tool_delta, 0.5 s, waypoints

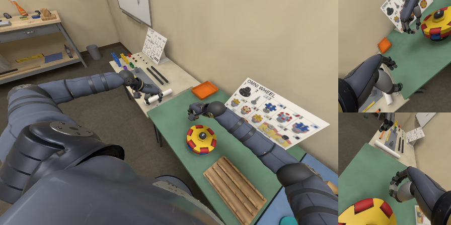R 142 564 373, 0 100 1, -37 -1 93, 14, tips 16 33 124, 24 60 125, 5 64 125, -9 40 58, -21 40 52. L -91 520 455, 1 100 0, -92 1 -40, 50, tips 15 -14 124, 23 -79 126, 6 -79 125, -10 -40 66, -21 -39 60. Base. Camera 1520, 0 81 58, 100 0 0

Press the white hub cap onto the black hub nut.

R505397454501500504486t502526490i498490496m500485494r499501499l500501499 L500500500500500500499t500500500i500499500m499499500r500500500l499500500 B500500500
